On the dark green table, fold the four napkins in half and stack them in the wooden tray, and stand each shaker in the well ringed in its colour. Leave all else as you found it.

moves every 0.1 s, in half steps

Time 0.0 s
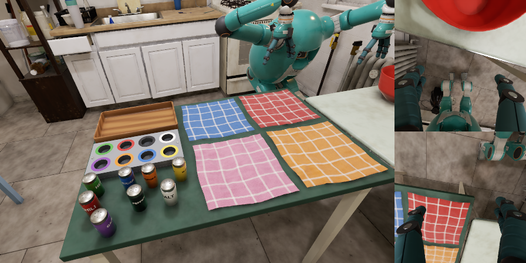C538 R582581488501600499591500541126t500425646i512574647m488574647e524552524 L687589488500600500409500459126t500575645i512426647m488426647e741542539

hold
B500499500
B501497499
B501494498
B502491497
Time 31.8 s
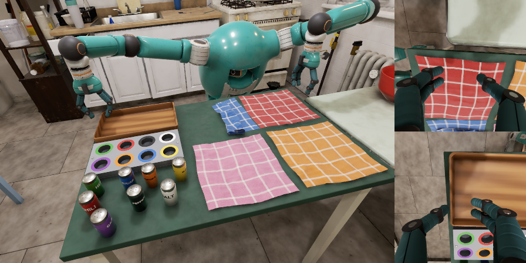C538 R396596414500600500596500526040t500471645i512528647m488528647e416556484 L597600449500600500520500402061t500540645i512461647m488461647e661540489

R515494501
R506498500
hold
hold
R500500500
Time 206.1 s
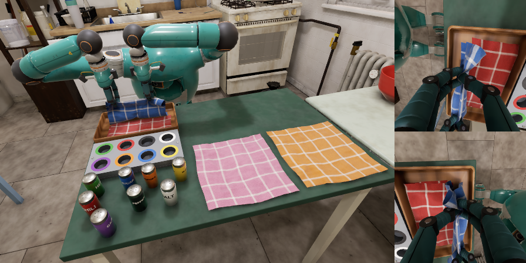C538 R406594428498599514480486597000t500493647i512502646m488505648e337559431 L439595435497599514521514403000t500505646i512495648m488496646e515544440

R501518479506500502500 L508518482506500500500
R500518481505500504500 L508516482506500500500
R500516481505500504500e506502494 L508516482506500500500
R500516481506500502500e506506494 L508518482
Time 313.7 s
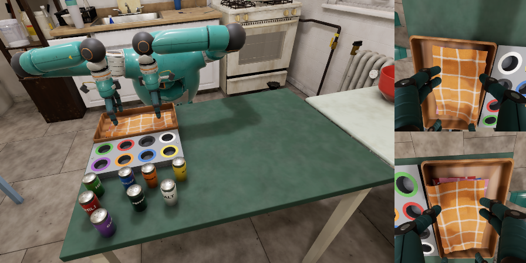C538 R412598413501600499479501598071t500455645i512544647m488544647e340554431 L449598421500600499521499402071t500545646i512456647m488456647e521545440

R502470494 L502470494
R502472494 L502470494
R502476494 L500474494502500501500
R500478494 L502478494
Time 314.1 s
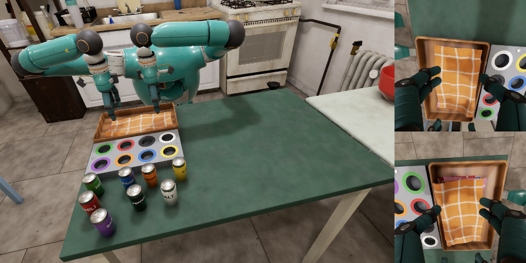C538 R412592411500600500479500598071t500455645i512544647m488544647e342553430 L449592419500600500521500402071t500545646i512456647m488456647e521543441

R500482494 L501482496
R501486496 L501486496
R501492498
R501498498502500501500 L500498500
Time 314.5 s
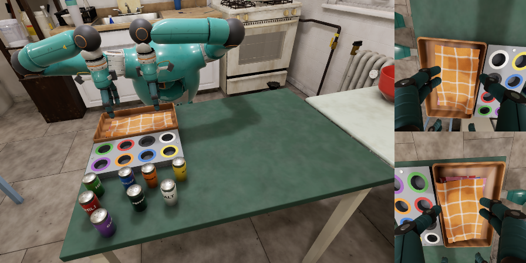C538 R412589411500600500479500598071t500455645i512544647m488544647e342552430 L450590419500600500521500402071t500545646i512456647m488456647e521542442

hold
hold
R502502494498500499500e499496502 L501502492498500499500
R502504486494500500500e501492503 L501504485496500499500
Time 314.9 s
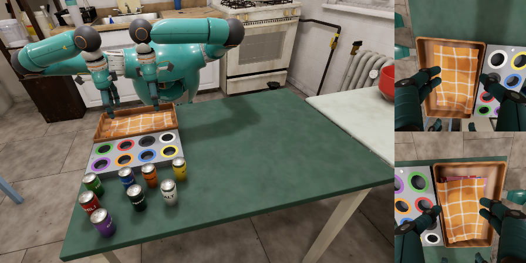C538 R412590410500600499479501598071t500455645i512544647m488544647e343552430 L450590418500600499521499402071t500545646i512456647m488456647e520541442

R505506478492500499500e503498499 L502506482494500498500
R506508477492500497500 L502508480492500497500e497492503
R506510475492500497500 L501510477490500499500e497496501
R506512475491500497500 L502512475490500499500e499504497
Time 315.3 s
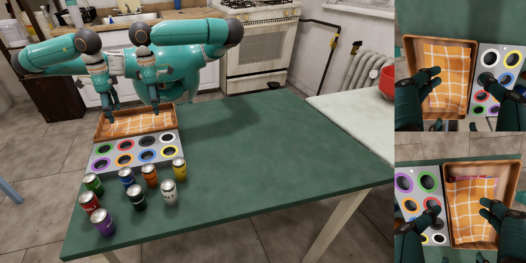C538 R414592404502600493479507597071t500455645i512544647m488544647e343552429 L450592413502600493521492403071t500545646i512456647m488456647e520541442

R506516475488500498500 L502516475488500498500e499504497
R506518475486500498500 L501516477488500498500
R506520477486500498500 L502520480489500496500
R505522478489500496500 L504522480487500496500
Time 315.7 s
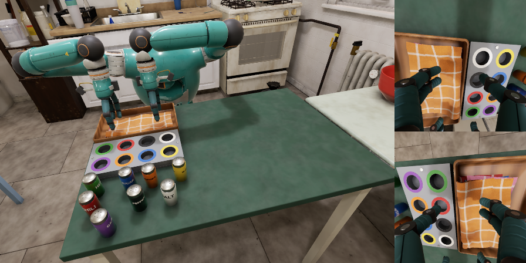C538 R415596399503599483479517596071t500455645i512544647m488544647e343553429 L451596408504599484521483404071t500545646i512456647m488456647e519542441

R504524482491500497500 L504522482488500498500
R503526484490500499500 L503524484490500499500
R504528489492500499500 L502528486492500497500
R503530491492500497500 L501530490494500498500
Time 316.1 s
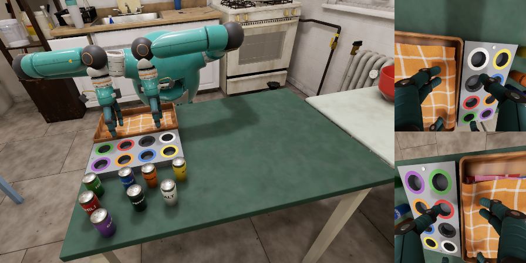C538 R416602395505597477479523595071t500455645i512544647m488544647e342555429 L451602404506597477521476405071t500545646i512456647m488456647e520544441

R502528494 L502528494496500499500
R501524498496500499500 L501526498496500501500
R500520500 L501522498
R500518500 L500518500
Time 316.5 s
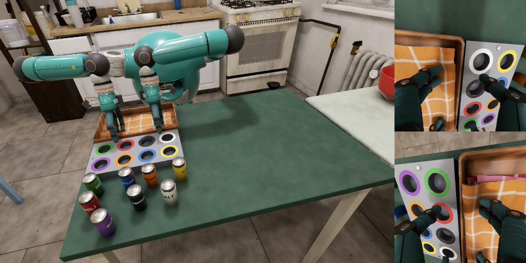C538 R416607395505597475480526594071t500455645i512544647m488544647e341557429 L452607403505597475521474406071t500545646i512456647m488456647e520546440

R500516500 L500516500
R499514502 L499512502
R499508504 L499506504
R498502506 L498502506
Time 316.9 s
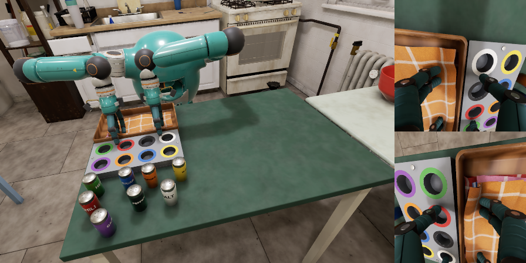C538 R416609395505597475480526594071t500455645i512544647m488544647e341558429 L451609404505597475521474406071t500545646i512456647m488456647e520548439

R497500508 L498502506
R497500508 L499500508
R497500509 L499500510
R498500512 L497500509
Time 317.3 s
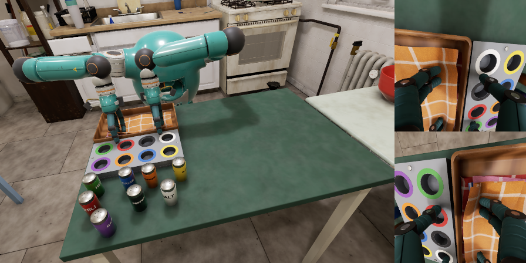C538 R415609397505597475480526594071t500455645i512544647m488544647e340558430 L451609406505597475521474406071t500545646i512456647m488456647e521547439

R499500510 L497500509
R497500508 L499500510
R497500508 L499500508
R500500506 L498500506
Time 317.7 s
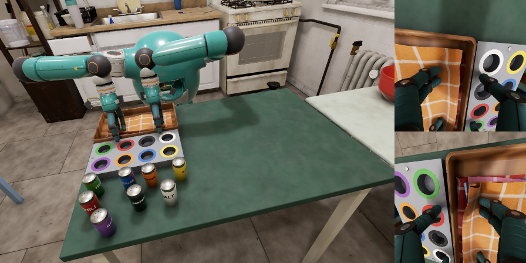C538 R415609399505597475480526594071t500455645i512544647m488544647e339558431 L451609408505597475521474406071t500545646i512456647m488456647e521547439

hold
hold
R500500500
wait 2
R499500502 L499500502
R499500504498500499500 L498500506498500499500
R499500504 L497500508496500499500
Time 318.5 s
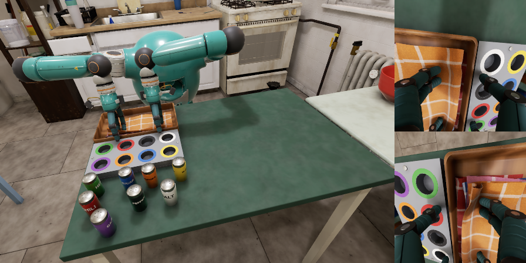C538 R415609399506596474480527594071t500455645i512544647m488544647e339558431 L450609408505596474521474406071t500545646i512456647m488456647e520547439

R498500506498500499500 L499500508
R498500506496500499500 L499500508496500499500
R498498506496500499500 L497498508496500499500
R500498506496500499500 L496500511496500499500
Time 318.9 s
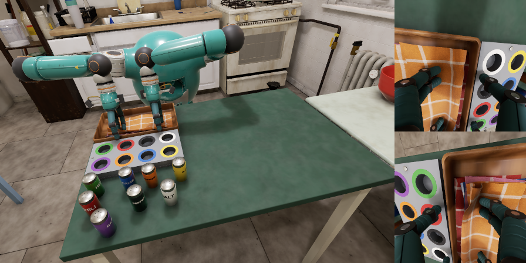C538 R415609401506596472480529594071t500455645i512544647m488544647e338558432 L450609410506596471520471407071t500545646i512456647m488456647e520546440

R500500506496500499500 L498500512496500499500
R498500506496500501500 L499498508
R498498506 L497498508498500499500
R498498506498500499500 L498500506498500499500
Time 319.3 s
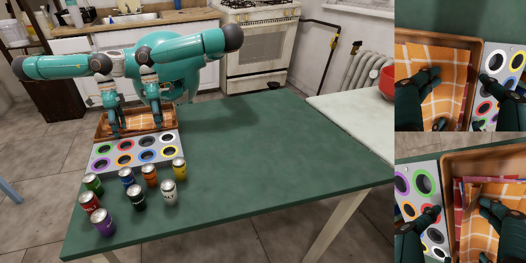C538 R414609402506595469480531593071t500455645i512544647m488544647e337557433 L450609412507595470520469407071t500545646i512456647m488456647e520545440

R499500504 L499498504498500499500
R499496502 L499494504
R500492500 L499492502
R500488500502500501500 L500488500502500501500
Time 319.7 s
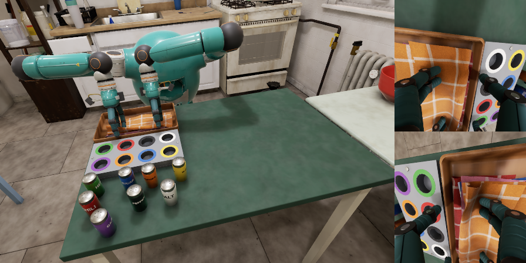C538 R414608402507595469480532593071t500455645i512544647m488544647e337557433 L449608413507595468520468408071t500545646i512456647m488456647e519544440

R500486500504500501500 L500484500504500501500
R500484500506500502500 L500482500506500502500e503490505
R500480500506500502500 L500482500506500502500e503490505
R501480498508500501500 L500480500508500503500e503494503
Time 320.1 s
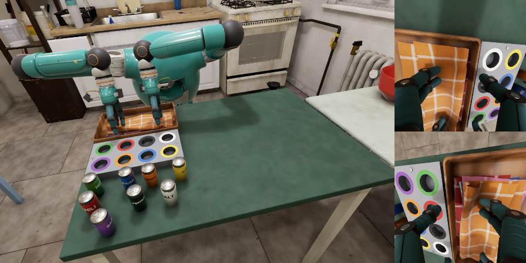C538 R414604402506596472480528594071t500455645i512544647m488544647e338556433 L449604413506596472520471406071t500545646i512456647m488456647e520542441

R501482498512500502500 L501480498512500502500
R501482498512500502500 L501482498512500502500
R501484498509500503500 L500486500509500503500
R500486500508500503500 L500488500508500503500
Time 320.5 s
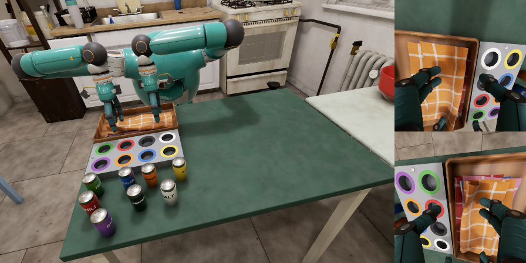C538 R414600402505598480479521596071t500455645i512544647m488544647e340555431 L449601413505598479521478405071t500545646i512456647m488456647e520542441

R500490500506500502500 L501490498506500500500
L500494500504500499500
L500498500
R500500500
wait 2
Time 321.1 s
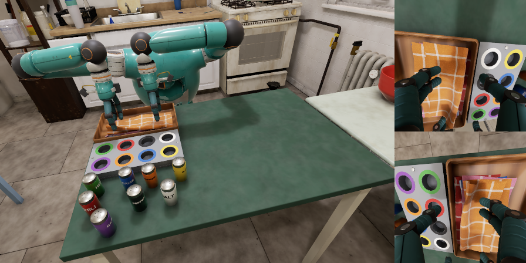C538 R414599402504598483479517596071t500455645i512544647m488544647e341555430 L449599413504598483521483404071t500545646i512456647m488456647e520542441

R499500497 L500500494
R497500495 L500500487
R494500492498500499500 L500502481498500499500
R492498491 L501502479
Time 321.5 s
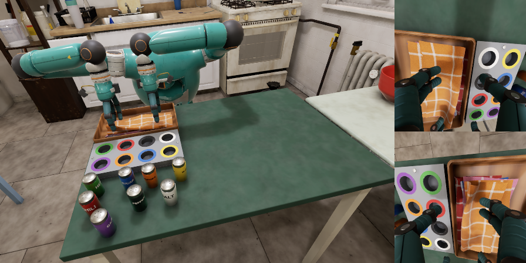C538 R414599401504598482479518596071t500455645i512544647m488544647e340555431 L449599410504598482521482404071t500545646i512456647m488456647e519543441

R495498490498500499500 L499500478
R495500490498500499500 L499500477497500501500
R495500490498500499500 L499502477496500501500
R495500490496500499500 L499502478496500499500
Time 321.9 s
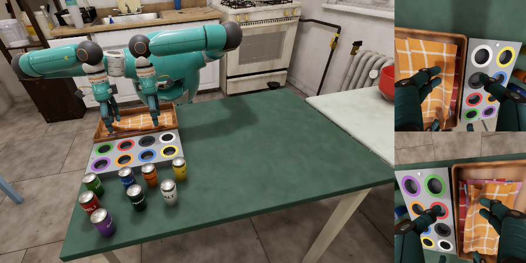C538 R412598399504598481479519596071t500455645i512544647m488544647e339555431 L449599405504598481521480404071t500545646i512456647m488456647e518544440

R495504490494500498500 L498504480496500499500
R496508492494500500500 L499508483496500499500
R496514492494500500500e494500506 L499518485494500498500
R498518493494500498500e493498508 L498524487492500499500
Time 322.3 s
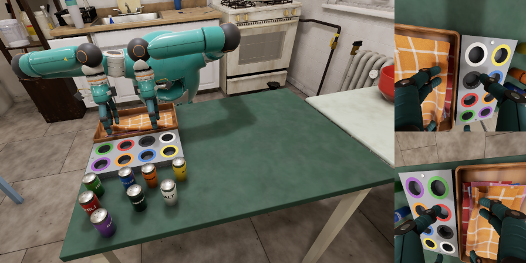C538 R411600397505597477479524595071t500455645i512544647m488544647e338556432 L449601401505597478521477405071t500545646i512456647m488456647e517545440

R500518494 L498526493
R500518494498500499500 L501524496496500499500
R500520494 L501522498
R501518496 L500520500
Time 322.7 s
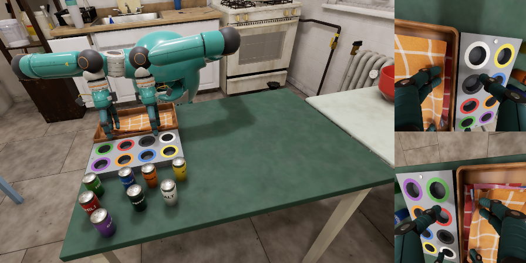C538 R411604396505597475480526594071t500455645i512544647m488544647e337556433 L449606400506597475520474406071t500545646i512456647m488456647e517547439

R501516496 L499518502
R501514498 L499514502
R500510500 L499508504
R500506500
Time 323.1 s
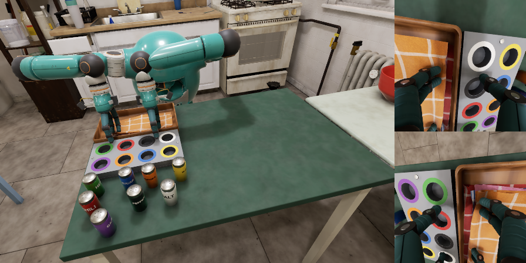C538 R412607395505597475480526594071t500455645i512544647m488544647e337557432 L449610401506597475520474406071t500545646i512456647m488456647e517549438

R501506498 L499500504
R501508498 L500500506
R500508500 L499500508
R500508500 L497500508
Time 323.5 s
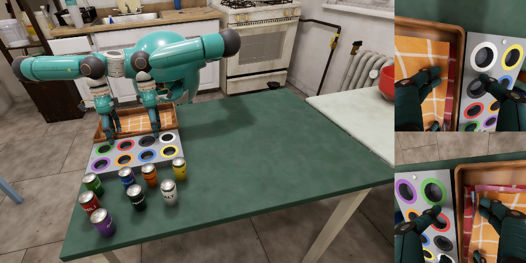C538 R412609395505597475480526594071t500455645i512544647m488544647e337558432 L449610402506597474520474406071t500545646i512456647m488456647e517548438

R500506500 L497500508
R500506500 L497502508
Ri500501500 L497502508
L498500506
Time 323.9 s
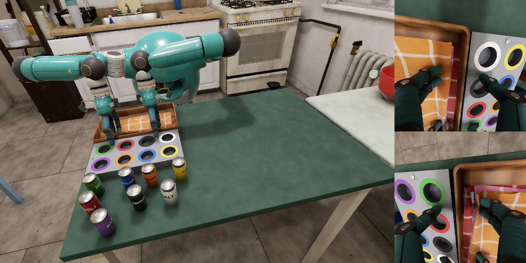C538 R412609395505597475480525595071t500455645i512543647m488544647e337558432 L448610404506596474520474406071t500545646i512456647m488456647e517548438

L498500506
Ri500502500
R501498498 L499496502
R501492498 L499490502
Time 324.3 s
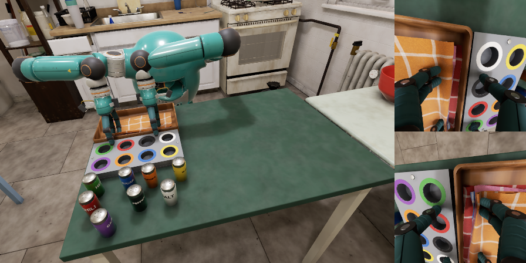C538 R412609395505597475480525595071t500455646i512543646m488544647e337558432 L448610405506597474520474406071t500545646i512456647m488456647e517548438

R500486500 L501484503
R500480500 L502480501
R500476500500500500500i500499500 L500476500502500501500
R500474500504500501500 L500474500504500501500e498484506
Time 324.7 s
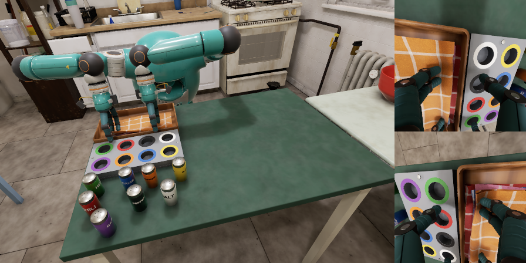C538 R412605395505597475480525595072t500455646i512545646m488544647e338557432 L448605405506597475520474405071t500545646i512456647m488456647e517546439

R501474498506500502500 L501474498506500502500
R501474498506500502500 L501474498508500503500
R501478498508500501500 L501476498508500503500
R501480498508500501500 L500480500506500500500
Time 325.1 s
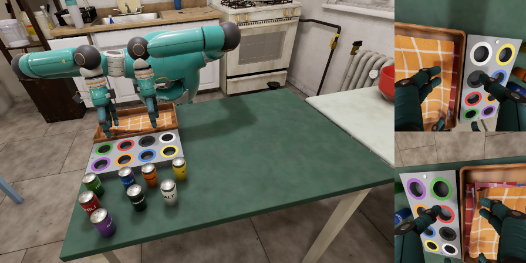C538 R412600395504598480480520596072t500455646i512544646m488544647e339556431 L448600405504598480521479404071t500545646i512456647m488456647e517544440

R501482498506500502500 L500484500506500500500
R501486498 L499486497
R500492500502500501500 L501492498502500501500
hold
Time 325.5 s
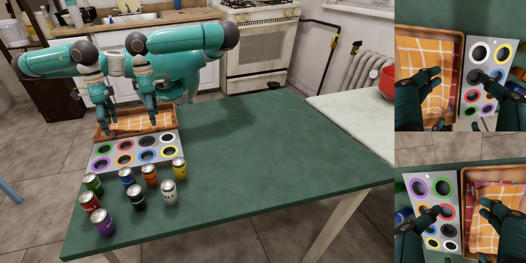C538 R412597394504598483479517596072t500455646i512544646m488544647e341555430 L448597405504598483521483404071t500545646i512456647m488456647e516543440

R500500500 L500500500
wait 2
R496504499498500499500
R494506500
R492506499498500499500
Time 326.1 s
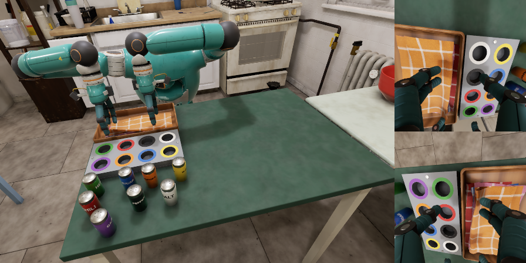C538 R411597394504598482479518596072t500455646i512544646m488544647e340555431 L448597405504598483521483404071t500545646i512456647m488456647e516543440

R491508497496500499500
R491512497496500499500
R492512497496500501500
R497514495494500500500
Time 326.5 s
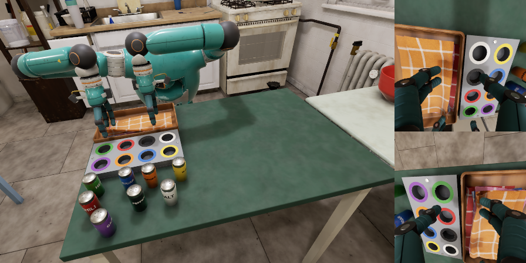C538 R409599394504598480479521596072t500455646i512544646m488544647e338556432 L448597405504598483521483404071t500545646i512456647m488456647e516543440

R500518494492500497500
R501520492494500498500
R499520491496500499500
R501522492
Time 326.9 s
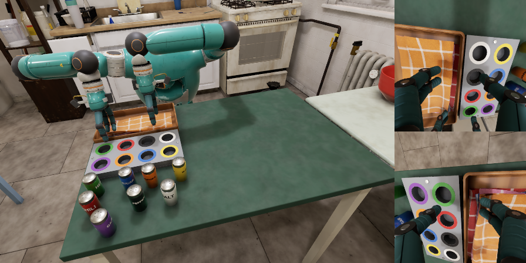C538 R409604392505597475480525595072t500455646i512544646m488544647e337557433 L448597405504598483521483404071t500545646i512456647m488456647e516543440

R500522494
R501520496
R501518498
R501516498
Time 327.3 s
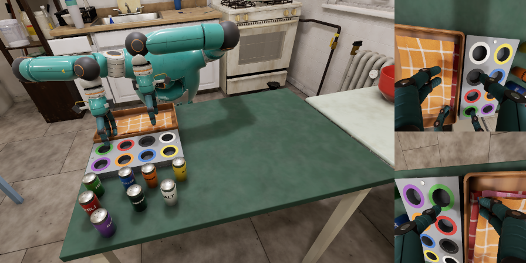C538 R409608391505597475480525595072t500455646i512544646m488544647e337559433 L448597405504598483521483404071t500545646i512456647m488456647e516543440

R500514500
R502512501
R500510500i500501501
hold
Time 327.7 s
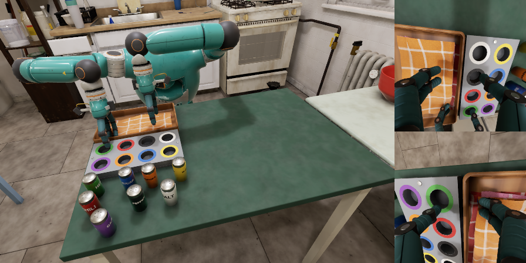C538 R409610391505597475480525595071t500455646i512543646m488544647e337559433 L448597405504598483521483404071t500545646i512456647m488456647e516543440

Ri500502501
Rm500501500
Rt500504500i500496501m500496500 Lt500496500i500504500m500504500
R501504498t500505500m500495500 L501498498502500501500t500495500i500505500m500505500
R501498498t500505500i500496500m500495500 L501494496t500495500i500505500m500505500
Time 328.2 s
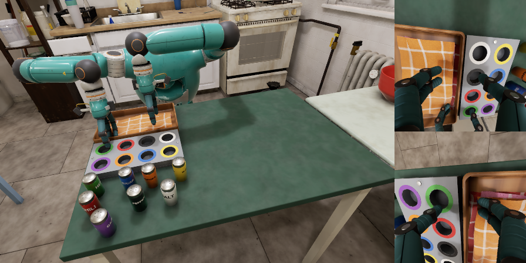C538 R409610391505597476480525595065t500458646i512540647m488541647e337559432 L448597405504599484521483404066t500542646i512459647m488459647e516543440

R501488498t500508499i500494499m500494499e499492504 L503492497504500501500t500496500
R500480500t500501500i500499500m500499500e501486504 L503490499506500502500t500487498i500510499m500510499
R500474500 L503488497506500502500t500499500i500501500m500501500
R500472500 L503486497506500500500t500503500
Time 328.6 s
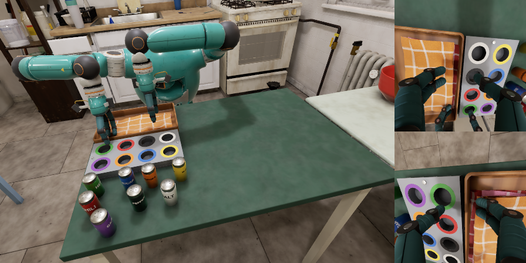C538 R409606391506597475480525595059t500462645i512537646m488538646e337557433 L448594404503599487521487403050t500533645i512466646m488466646e516543440

R500472500504500501500t500499500 L503488497506500500500
R501470498508500503500 L503486497508500503500
R501470498509500503500 L506486496508500503500
R500470500512500502500 L506486496508500503500
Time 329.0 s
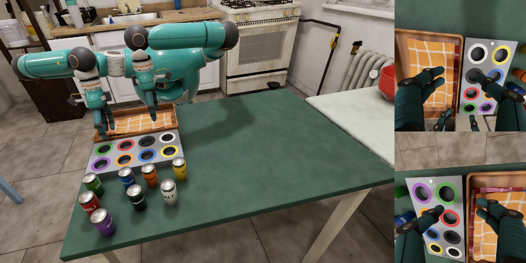C538 R409599391504598480479520596060t500461645i512538647m488538647e339556431 L449591403502600492521492403059t500539645i512462647m488462647e515543440

R500470500512500502500 L503486497506500500500
R500472500511500504500 L503488497506500500500
R500476500511500504500 L503488497506500502500
R502478501510500501500 L503490497506500502500
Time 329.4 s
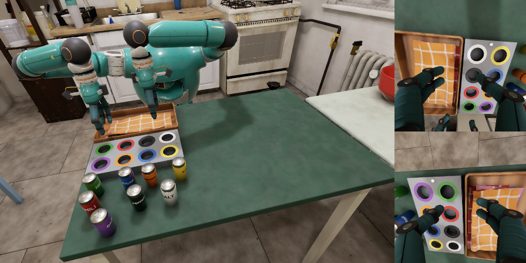C538 R409594391502599488479512597060t500461645i512538647m488538647e343554429 L450589403501600497521497402059t500539645i512462647m488462647e514543440

R500482500508500503500 L501492498
R500488500506500502500 L501494498502500501500
R500494500 L503496499502500501500
hold
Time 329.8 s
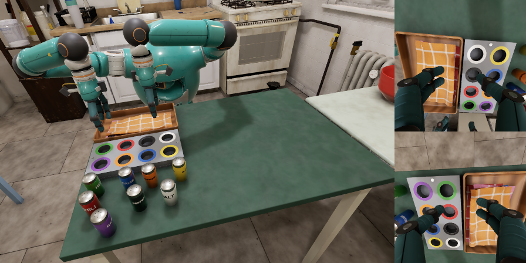C538 R409590391501600494479507598060t500461645i512538647m488538647e344553428 L450587402500600500521500402059t500539645i512462647m488462647e514543440

L500500500
hold
R500498500 L498500499t500504500i500496500m500496500
R496498499 L492504499498500499500t500506500i500494500m500494500
R491498497 L484508497494500498500i500494500m500494500
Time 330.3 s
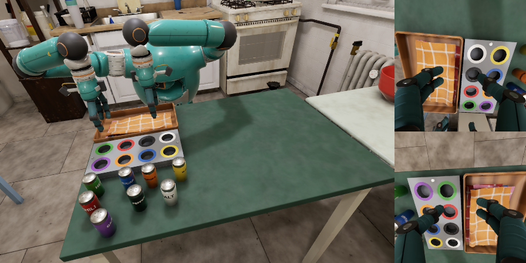C538 R409590391501600493479507597060t500461645i512538647m488538647e344553428 L450587402500600499521499402065t500542645i512460647m488460647e513543440

R484496497502500501500 L477512494492500497500
R482494496504500501500 L472514495490500499500
R480494496 L470516494490500499500
R478492495502500501500 L468520494489500496500
